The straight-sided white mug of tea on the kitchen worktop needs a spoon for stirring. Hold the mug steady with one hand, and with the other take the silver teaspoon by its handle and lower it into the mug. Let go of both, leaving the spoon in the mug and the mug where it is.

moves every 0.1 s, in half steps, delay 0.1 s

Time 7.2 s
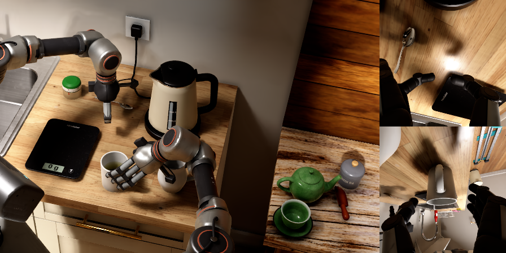C546 R482838534440574529456500410103t500439645i523560647m500560647r477560647e532796435 L462850597500600500512500401028t500524629i523397629m500478631r477397629e390773561

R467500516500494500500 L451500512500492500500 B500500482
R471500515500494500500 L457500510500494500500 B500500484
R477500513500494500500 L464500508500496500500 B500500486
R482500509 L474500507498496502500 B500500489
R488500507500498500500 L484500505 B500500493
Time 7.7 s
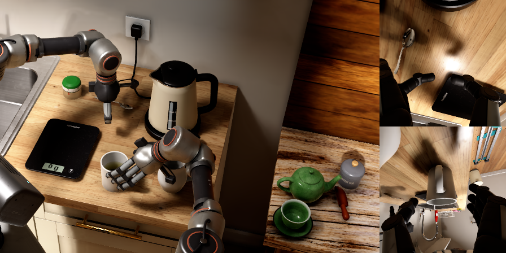C546 R482838534440574529456500410103t500439645i523560647m500560647r477560647e527796434 L463850597501600501511501401028t500524629i523397629m500478631r477397629e389773563

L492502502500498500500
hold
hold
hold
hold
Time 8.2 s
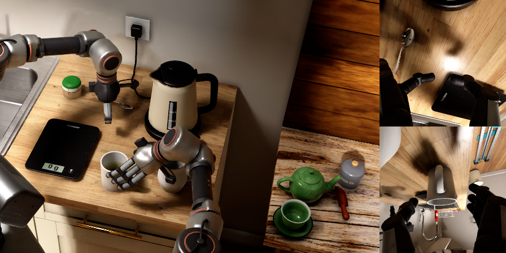C546 R482838534440574529456500410103t500439645i523560647m500560647r477560647e526796434 L463850597500600500512500401028t500524629i523397629m500478631r477397629e389774563

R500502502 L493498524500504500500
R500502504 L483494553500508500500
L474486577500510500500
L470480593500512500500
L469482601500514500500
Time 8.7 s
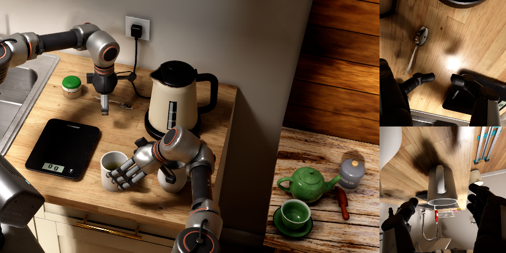C546 R482838534440574529456500410103t500439645i523560647m500560647r477560647e525797434 L459849608500600500507500400028t500524629i523397629m500478631r477397629e391775563

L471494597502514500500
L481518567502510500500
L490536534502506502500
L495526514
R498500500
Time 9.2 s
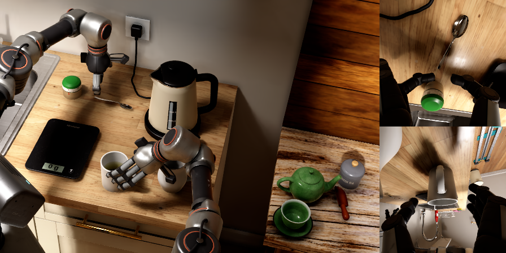C546 R482838534440575529456500410103t500439645i523560647m500560647r477560647e525796434 L453850628500600499496499400028t500524629i523397629m500478631r477397629e404782562

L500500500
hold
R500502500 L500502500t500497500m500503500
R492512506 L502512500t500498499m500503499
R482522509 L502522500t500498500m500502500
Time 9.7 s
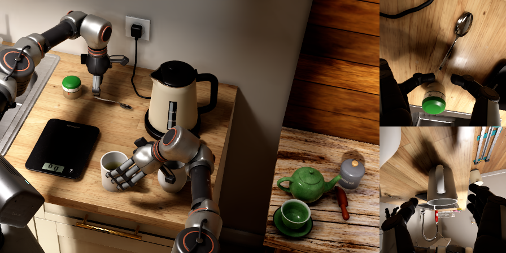C546 R482839534440574529456500410103t500439645i523560647m500560647r477560647e525797434 L453851628500600500496500400027t500523629i523397629m500478631r477397629e404782562

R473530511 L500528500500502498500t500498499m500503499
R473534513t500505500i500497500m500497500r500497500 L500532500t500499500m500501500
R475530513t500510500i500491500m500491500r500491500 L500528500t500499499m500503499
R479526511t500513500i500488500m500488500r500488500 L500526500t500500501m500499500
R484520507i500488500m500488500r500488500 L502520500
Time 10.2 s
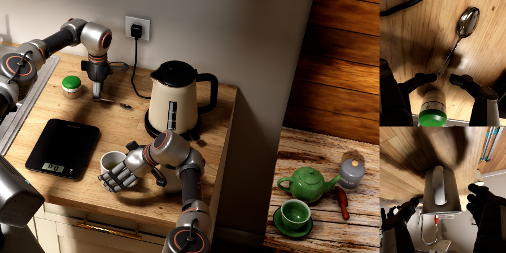C546 R476846537440574529456500410097t500442645i523557647m500557647r477557647e520801437 L453859628500600500495500400022t500521629i523397629m500482630r477397629e405786562

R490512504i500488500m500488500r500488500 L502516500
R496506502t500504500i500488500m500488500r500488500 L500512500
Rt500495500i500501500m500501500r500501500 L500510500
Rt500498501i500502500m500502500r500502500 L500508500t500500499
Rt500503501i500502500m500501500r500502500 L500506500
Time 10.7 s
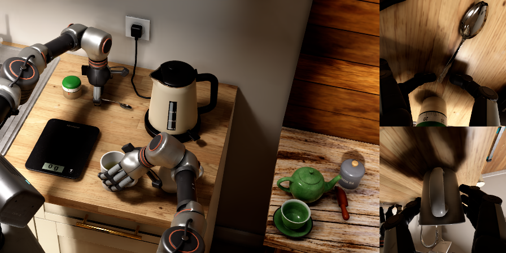C546 R473849538440574529456500410075t500450645i523541647m500542647r477541647e518802439 L453863628500600500495500400023t500521629i523397629m500481630r477397629e407789561

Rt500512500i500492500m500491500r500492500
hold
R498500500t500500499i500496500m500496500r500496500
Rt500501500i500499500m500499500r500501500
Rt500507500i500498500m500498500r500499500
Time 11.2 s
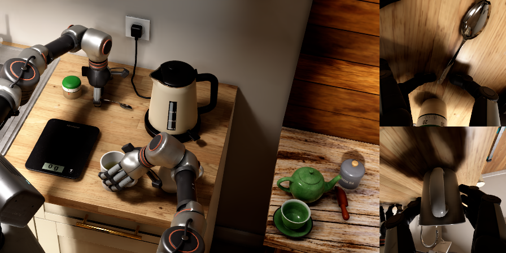C546 R473849539440574529456500410072t500452646i523539647m500542647r477538647e517802439 L453864628500600500495500400023t500521629i523397629m500481630r477397629e407790561

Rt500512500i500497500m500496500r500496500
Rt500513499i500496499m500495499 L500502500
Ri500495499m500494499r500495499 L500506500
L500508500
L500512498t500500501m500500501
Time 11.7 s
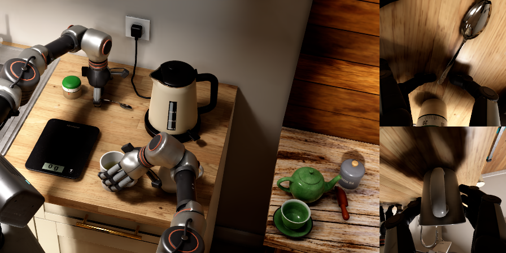C546 R473849539440575529456500410072t500452645i523539646m500542647r477538647e517802439 L453864628500600500495500400023t500521628i523397629m500481630r477397629e407790561

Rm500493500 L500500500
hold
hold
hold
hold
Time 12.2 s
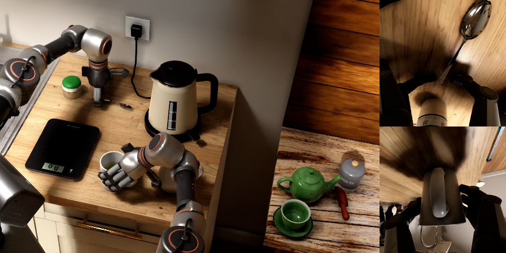C546 R473849539440574529456500410072t500452645i523539646m500542647r477538646e517802439 L453864628500600500495500400023t500521629i523397629m500481630r477397629e407790561

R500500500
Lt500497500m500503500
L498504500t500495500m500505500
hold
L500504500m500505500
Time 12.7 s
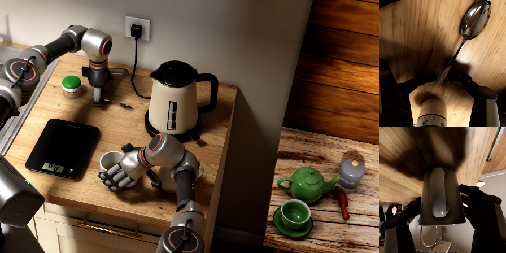C546 R473849539440574529456500410072t500452645i523539646m500542647r477538646e517802439 L453864628500600500495500400019t500519629i523397629m500483630r477397629e407790561

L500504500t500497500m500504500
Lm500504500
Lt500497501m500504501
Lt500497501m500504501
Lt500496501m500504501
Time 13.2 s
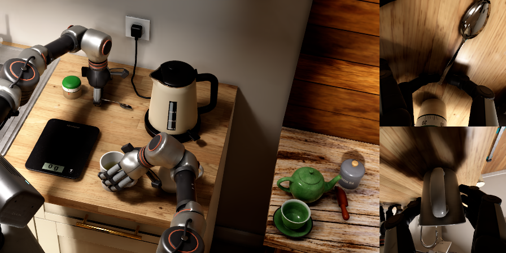C546 R473849538440574529456500410072t500452645i523539646m500542647r477538646e517802439 L453864628500600500495500400009t500515628i523397629m500489630r477397629e407790561

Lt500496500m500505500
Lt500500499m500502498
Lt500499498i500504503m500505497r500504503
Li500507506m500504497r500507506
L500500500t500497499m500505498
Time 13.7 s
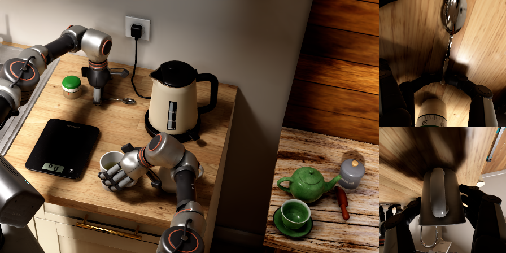C546 R473849539440574529456500410072t500452645i523539646m500542647r477538646e517802439 L453864628500600500495500400003t500513628i523398630m500492630r477398630e407790561

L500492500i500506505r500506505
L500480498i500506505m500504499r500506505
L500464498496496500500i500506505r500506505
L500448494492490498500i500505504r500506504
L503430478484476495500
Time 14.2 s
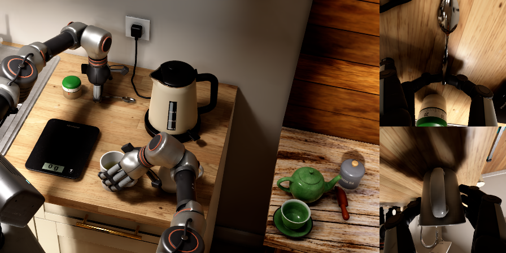C546 R473849539440575529456500410072t500452645i523539646m500542647r477538646e517802439 L453860628500600499496499400003t500513629i523405636m500492630r477405636e406787562

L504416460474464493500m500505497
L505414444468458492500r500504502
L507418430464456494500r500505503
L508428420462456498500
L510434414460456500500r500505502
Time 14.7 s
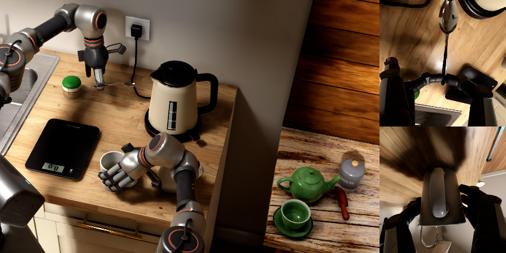C546 R473849539440574529456500410072t500452645i523539646m500542647r477538646e517802439 L455839616510597478528476407003t500513629i523409639m500492630r477412640e398779563

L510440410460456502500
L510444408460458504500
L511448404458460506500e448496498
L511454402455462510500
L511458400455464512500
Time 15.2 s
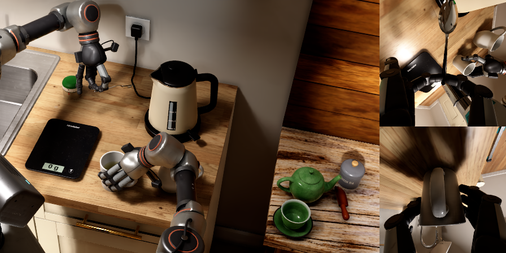C546 R473849539440574529456500410072t500452645i523539646m500542647r477538646e517802439 L458822591522584451562449440003t500513629i523409639m500492630r477418642e384776563

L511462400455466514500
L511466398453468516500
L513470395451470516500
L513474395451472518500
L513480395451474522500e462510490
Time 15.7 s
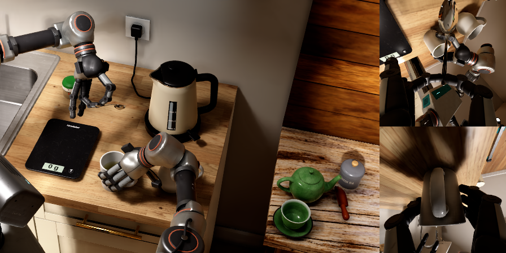C546 R473849539440574529456500410072t500452645i523539646m500542647r477538646e517802439 L461811562531562428582444487003t500513629i523409639m500492630r477417642e371779561

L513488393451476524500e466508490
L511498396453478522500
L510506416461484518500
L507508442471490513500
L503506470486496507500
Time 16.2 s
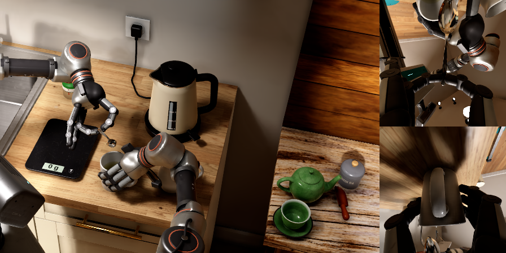C546 R473849539440574529456500410072t500452645i523539646m500542647r477538646e517802439 L464808536537538416590462522003t500512629i523409639m500492630r477417642e363782559

hold
L500502498498500500500
hold
L500500500
L500504500
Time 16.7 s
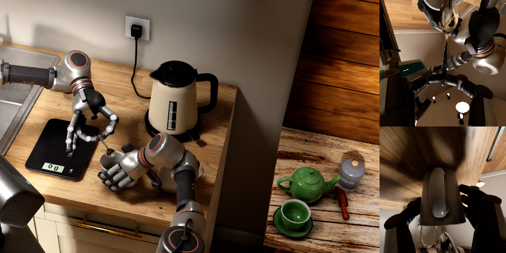C546 R473849539440575529456500410072t500452645i523539646m500542647r477538646e517802439 L465809531538532413591469528003t500512629i523409639m500492630r477417642e362783559

L502520502
L504536504498500498500
L506548504
L506556506498502500500
L506560508
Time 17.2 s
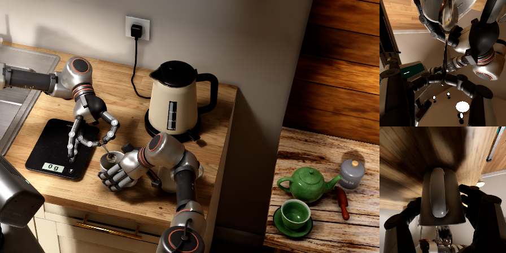C546 R473849539440575529456500410072t500452645i523539646m500542647r477538646e517802439 L466815531538530413590468529003t500512629i523409639m500492630r477417642e364785559

L506558506
L506548504e514506503
L506540504
L504532504
L502526502
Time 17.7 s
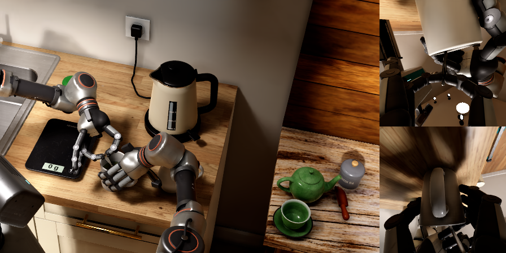C546 R473849539440575529456500410072t500452645i523539646m500542647r477538646e517802439 L467831533537529412591469528003t500512629i523409639m500492630r477417642e369789560

L502518502
L502512500
hold
hold
Lt500497499r500500501
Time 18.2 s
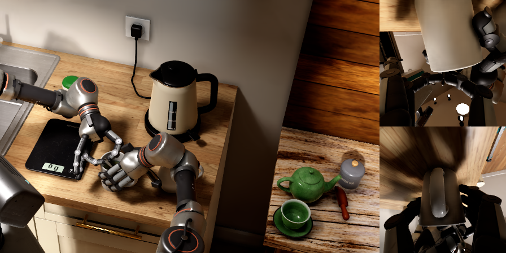C546 R473849539440575529456500410072t500452645i523539646m500541647r477538646e517802439 L468835534537530412591469528002t500513629i523409639m500492630r477417642e371790561

L498500502t500499500m500503499
Lt500501500m500499500r500501500
L500500502r500501500
L500498502t500502500m500498500
Lt500504500i500498498m500494500r500495498
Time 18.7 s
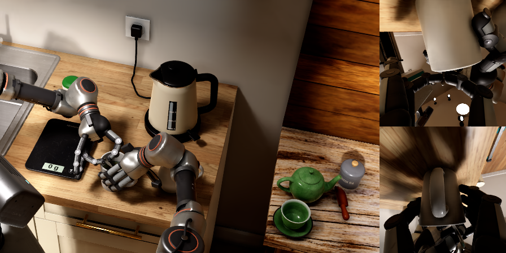C546 R473849539440575529456500410072t500452645i523539646m500541647r477538646e517803439 L468835534537530412591469528003t500513629i523409639m500492630r477418643e370790561

Ri500495500m500494500r500496500 L498498502t500509500i500494495m500489500r500489493
Rt500505501i500502501m500501501r500503501 L496490510t500514500i500492493m500485500r500485490
Rt500492501i500514501m500513501r500515501 L491480522t500517501i500490492m500482500r500487491
Rt500485500i500522500m500521500r500523500 L482468539t500518506i500493494m500481506r500489492
Rt500482499i500522499m500520499r500522499 L475458555t500518512i500495496m500481513
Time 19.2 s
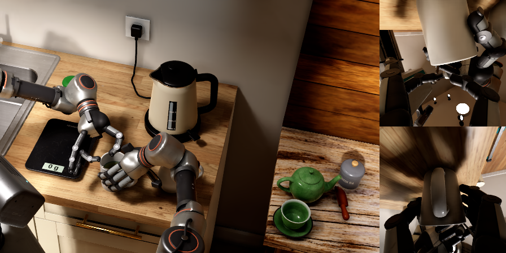C546 R473849539440574529456500410075t500452645i523542647m500545648r477542647e517802439 L467833537537530412591469528029t500525629i523406637m500478631r477405635e370790561

Ri500514499 L473454563t500514513i500496497m500486513r500496497
R502498500t500493499m500505499 L473456565498500498500m500491509
R512486495t500497500 L473458565r500499499
R523470489 L475460563i500496496m500499501
R535450484r500501500 L480468551i500496496e512486505
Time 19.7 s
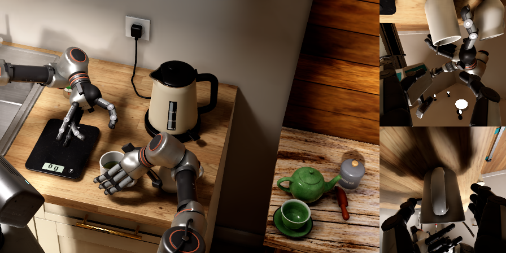C546 R474848538440575529456500410111t500435645i523563647m500564647r477563646e519802438 L459821554538529412590468529069t500544643i523402633m500457645r477398629e368787560

R543434478 L484480535
R545424478 L493488518
R543422478 Lt500500499
R541420480 L500500500
R539424482
